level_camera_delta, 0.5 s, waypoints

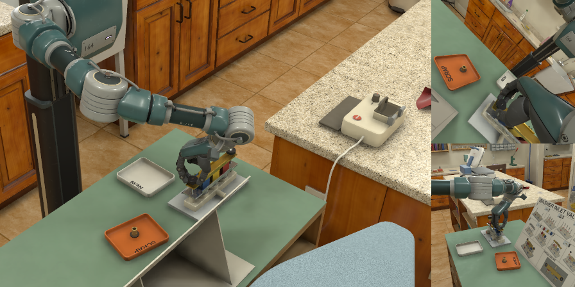R 1 1083 1309, -1 100 0, -91 -1 42, 18, tips 15 30 124, 24 63 125, 6 64 126, -10 40 63, -21 40 57. Base. Camera 2045, 3 59 80, 100 -5 0

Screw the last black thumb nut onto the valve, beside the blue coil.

R497500500499631500485t502513496i499493498m501491497r500500495l500500497 B500500500
